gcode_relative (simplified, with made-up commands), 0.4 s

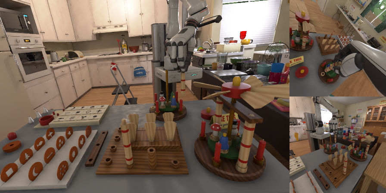R 511 -150 239, 3 -3 -100, 43 -90 4, 11, tips 22 48 177, 34 79 178, 10 81 178, -14 61 80, -31 60 72. Base. Camera 1154 -481 371, -92 19 -35, 23 97 -8

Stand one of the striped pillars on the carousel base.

G91 G1 X-4.6 Y3.1 Z-37.4 A0.2 B0.1 C-1.1 S0.0
